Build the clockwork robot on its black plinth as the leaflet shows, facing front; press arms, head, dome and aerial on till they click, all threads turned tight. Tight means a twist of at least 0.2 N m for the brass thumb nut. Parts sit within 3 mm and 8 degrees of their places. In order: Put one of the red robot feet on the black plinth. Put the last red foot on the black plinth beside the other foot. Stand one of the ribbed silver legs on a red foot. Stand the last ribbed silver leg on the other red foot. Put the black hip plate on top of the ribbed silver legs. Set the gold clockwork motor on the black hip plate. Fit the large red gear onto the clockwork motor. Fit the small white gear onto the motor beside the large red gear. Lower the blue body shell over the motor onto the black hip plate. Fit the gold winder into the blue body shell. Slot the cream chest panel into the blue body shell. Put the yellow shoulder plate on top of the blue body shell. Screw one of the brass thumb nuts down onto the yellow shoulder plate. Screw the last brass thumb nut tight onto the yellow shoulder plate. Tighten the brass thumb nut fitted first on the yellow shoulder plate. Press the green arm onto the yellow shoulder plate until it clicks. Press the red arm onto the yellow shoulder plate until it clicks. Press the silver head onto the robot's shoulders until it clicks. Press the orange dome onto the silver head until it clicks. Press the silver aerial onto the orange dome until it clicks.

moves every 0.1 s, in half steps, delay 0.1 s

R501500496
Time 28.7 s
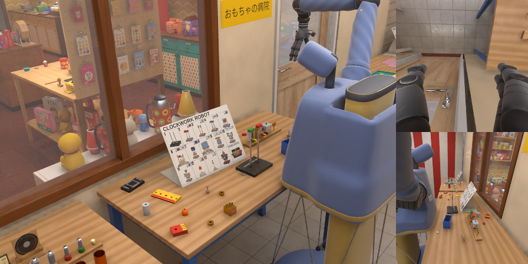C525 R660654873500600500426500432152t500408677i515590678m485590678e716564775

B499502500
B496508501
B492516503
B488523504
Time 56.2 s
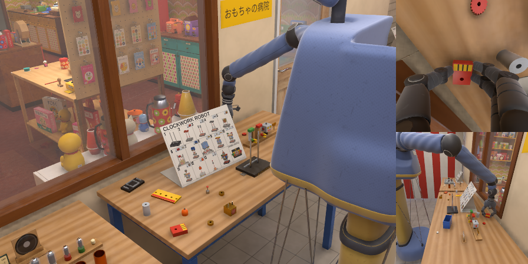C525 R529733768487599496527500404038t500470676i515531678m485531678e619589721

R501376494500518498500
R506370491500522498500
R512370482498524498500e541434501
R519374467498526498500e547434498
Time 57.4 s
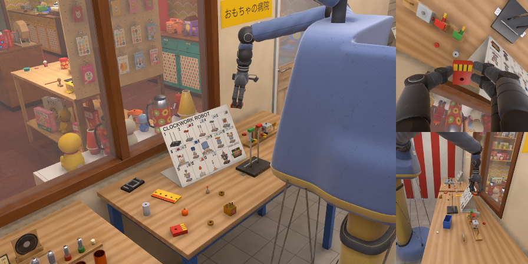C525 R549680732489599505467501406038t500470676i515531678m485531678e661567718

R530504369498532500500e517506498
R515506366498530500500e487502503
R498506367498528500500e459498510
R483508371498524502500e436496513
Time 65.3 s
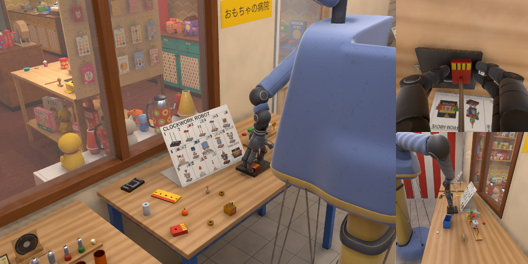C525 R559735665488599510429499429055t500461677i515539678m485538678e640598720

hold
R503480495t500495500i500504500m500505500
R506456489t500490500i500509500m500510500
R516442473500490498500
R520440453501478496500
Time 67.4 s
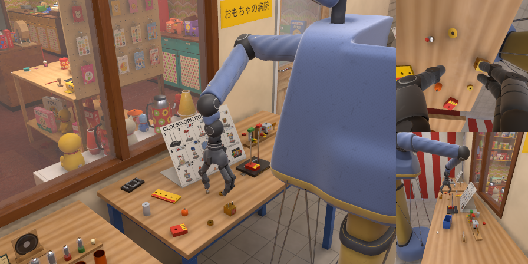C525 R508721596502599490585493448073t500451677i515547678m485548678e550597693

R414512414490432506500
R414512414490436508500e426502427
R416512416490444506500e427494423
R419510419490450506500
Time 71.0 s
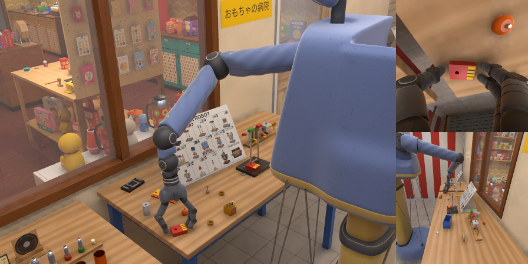C525 R470739559508598480594500535073t500451677i515547678m485548678e516607655

R500506500
R500502498
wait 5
Rt500502500i500499501m500498500
Rt500505500i500495500m500495500
Rt500505500
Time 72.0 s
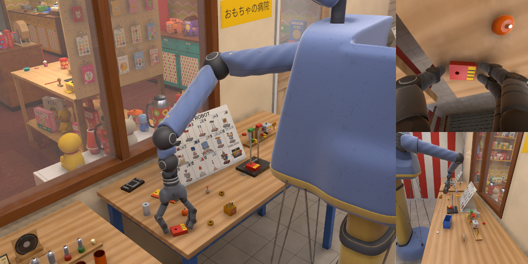C525 R470739559508598480594500535071t500453677i515547678m485546678e516607655

Rt500505500i500495500m500495500
Rt500505500i500495500m500495500
Rt500505500i500495500m500495500
Rt500505500i500495500m500495500
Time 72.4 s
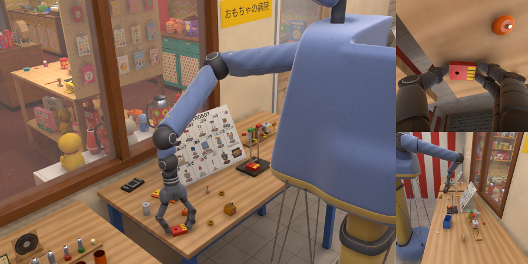C525 R470739559508598480594500535059t500459677i515542678m485540678e516607655

Rt500501500i500495500m500499500
Ri500495500
Rt500506499i500497500m500495499
Rt500515497i500491499m500489498
Rt500523494i500485497m500483496
Rt500523493i500483496m500482495
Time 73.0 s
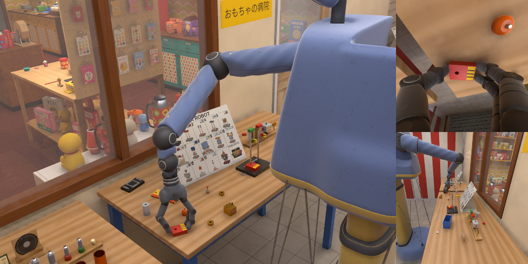C525 R470739559508598480594500535055t500462677i515540678m485539678e516607655

Ri500482496m500480496
hold
hold
R502476498
R505452503500502502500
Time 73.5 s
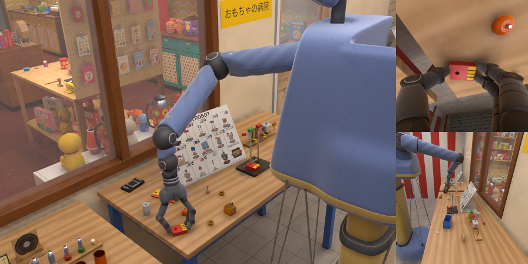C525 R470737559508598480594500535054t500463676i515539678m485539678e516606656

R519438518500506502500
R539436539500510500500
R558442564502516498500
R573452579502522498500
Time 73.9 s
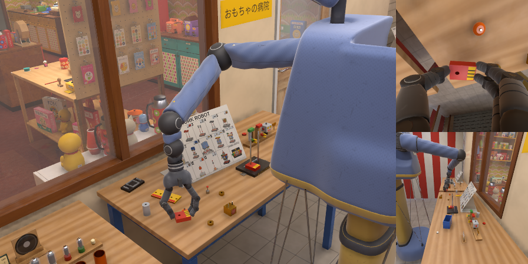C525 R478723568505598481596500527054t500463676i515539678m485539678e524597669

R579458587502524498500e580464595
R583462588502526498500e585466590
R581462587502530498500e597474591
R581462587500532498500e604474586
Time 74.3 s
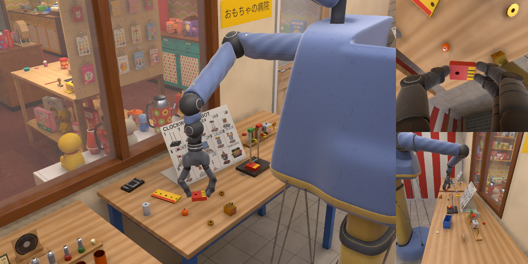C525 R493715585501598481600501509054t500463676i515539678m485539678e538591684

R581462587500532498500e609470581
R581464587502534498500e614470576
R581464587502534498500e620470569
R581462587500534498500e631466565
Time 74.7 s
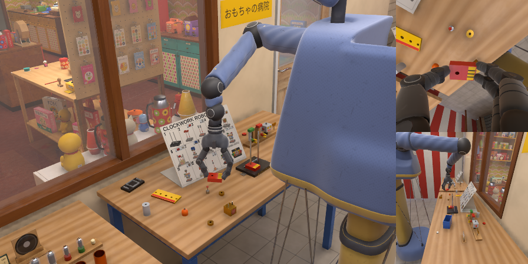C525 R512706604496598482599501483054t500463676i515539678m485539678e563585703

R580464585498534498500e637470558
R576464582500532498500
R575466580500530498500
R575466580500530500500e647474530
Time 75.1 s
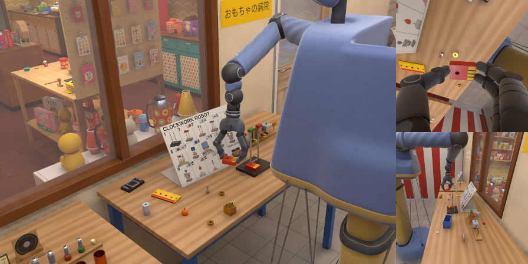C525 R531696626491598483590501456054t500463676i515539678m485539678e603578718

R573464577498528500500e651472521
R573464577498526500500e655478511
R573466577498524500500e657482501
R575468580500522498500
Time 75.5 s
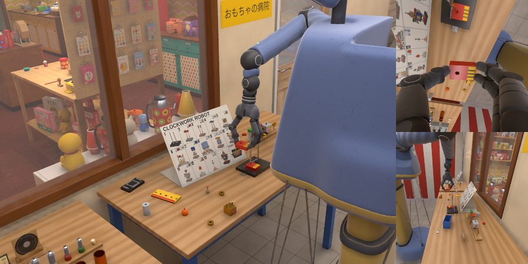C525 R548688643487598484578500438054t500463676i515539678m485539678e638573721

R568476572500518498500
R557488559500514500500
R542502544500510500500
R525514526500506498500
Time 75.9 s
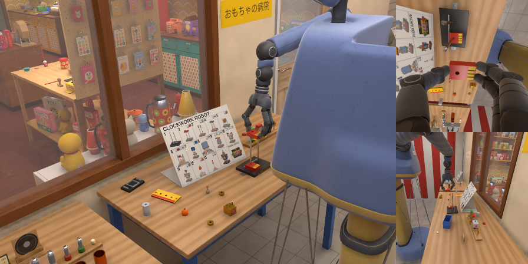C525 R560685656485598485571500430054t500463676i515539678m485539678e661573719

R512518511
hold
R500502498
hold
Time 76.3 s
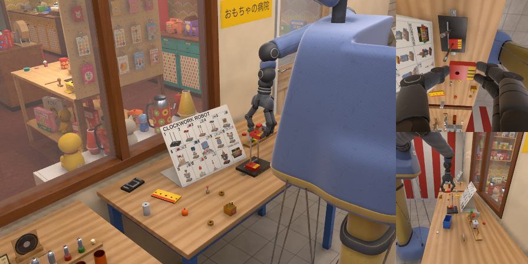C525 R563687659485598485570500429054t500463676i515539678m485539678e667575717

hold
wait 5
R499500496
hold
hold
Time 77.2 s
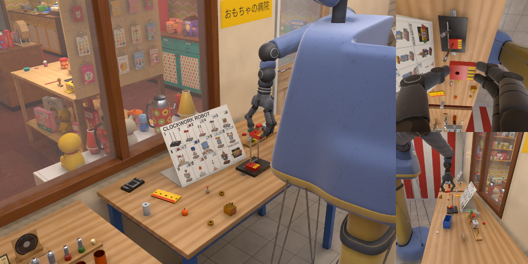C525 R562687659485598485570500429054t500463676i515539678m485539678e667575718

hold
R507500514e522496494
R513500534498500500500e541494490
R520498549
R523500556
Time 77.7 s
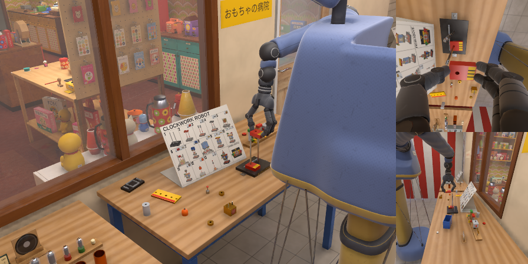C525 R564687664485598484570499429054t500463676i515539678m485539678e674574716

R521502556
R518502551500500500500
R511510533
R506516518
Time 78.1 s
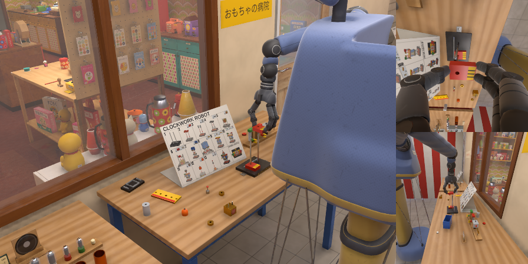C525 R569688677485597483570498429054t500463676i515539678m485539678e682576713

R501514504
R498510498
R497510495
R499512496500500500500
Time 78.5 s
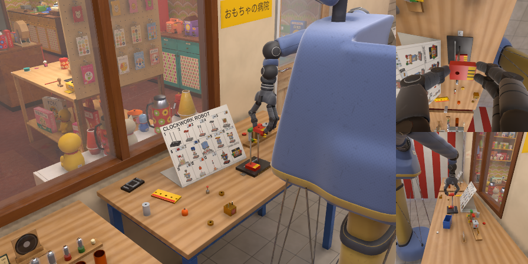C525 R569690678485598484570498429054t500463676i515539678m485539678e681577713

hold
R501502496
hold
hold
R501502496
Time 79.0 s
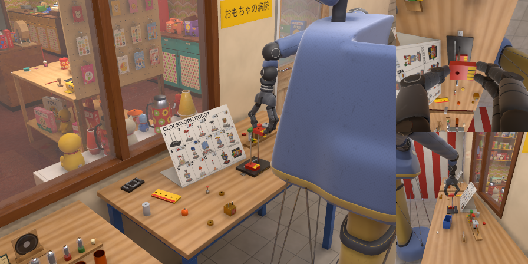C525 R569692678486598483570498429054t500463676i515539678m485539678e681577713

R501506496
R500510498
R500512498
R500510498
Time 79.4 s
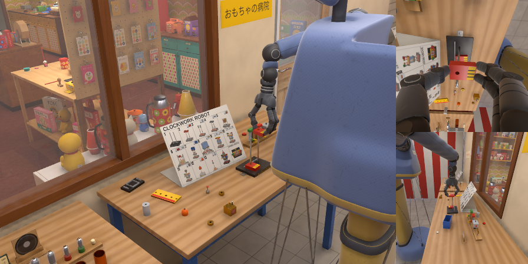C525 R569694678486598483570498429054t500463676i515539678m485539678e681578713

R500510498
R501510496
R501510496
R500508498
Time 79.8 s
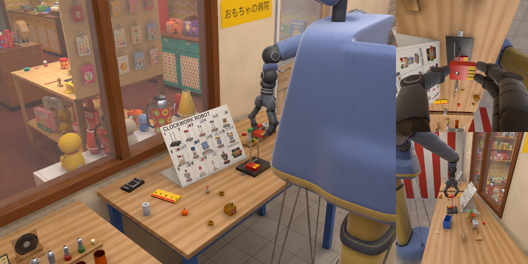C525 R569696678486598483570498429054t500463676i515539678m485539678e680578714

hold
hold
hold
R499522496
R499550496e486510507
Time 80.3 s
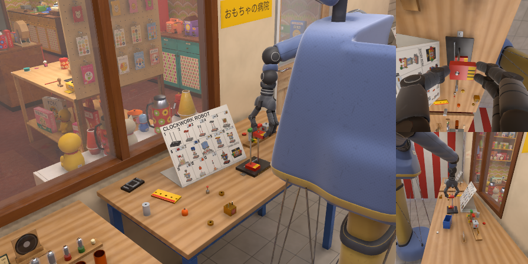C525 R569696678486598483570498429054t500463676i515539678m485539678e680579714

R499576496e476518507
R499594496e476530507
R499600494e474538507
R497598493500500502500e470538506
